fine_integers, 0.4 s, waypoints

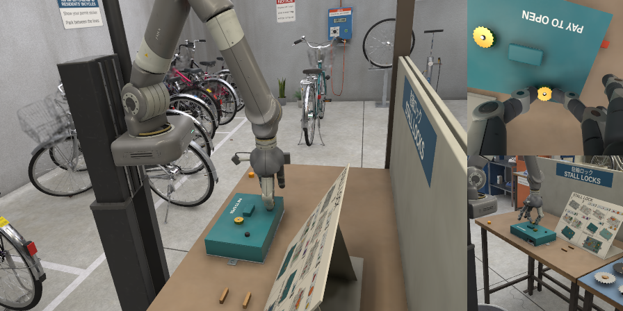R 436 -118 80, 0 1 -100, 6 100 1, 21, tips 0 -24 175, 30 99 175, 0 20 178, -30 102 174. Base. Camera 490 -1008 599, -15 91 -38, 99 12 -10
43635,-11753,8043,885,31398,230,2071,0,-2408,17535,3034,9916,17474,0,1992,17797,-3034,10165,17417,0,0,0

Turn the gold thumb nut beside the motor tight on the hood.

43609,-11901,8580,14473,27488,908,195,0,-1683,17327,3034,9670,17600,0,754,17399,-3034,10749,16985,-2,0,2
